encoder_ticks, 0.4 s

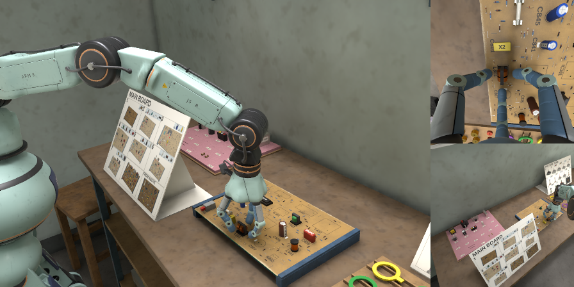R joints 47 72 47 5 64 -22, 434 -486 56, -6 8 -99, 88 -46 -9, 42, tips 0 -29 147, 26 15 146, -25 14 147. Torso joints 311. Base. Camera 5 -1162 626, 44 80 -40, 85 -52 -9
2586,2867,2579,2103,2775,1796,42,0,-29,147,26,15,146,-25,14,147,311,0,0,2048

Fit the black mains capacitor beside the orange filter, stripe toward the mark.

2562,2773,2690,2112,2747,1797,42,0,-29,147,25,15,146,-25,14,147,311,0,0,2048
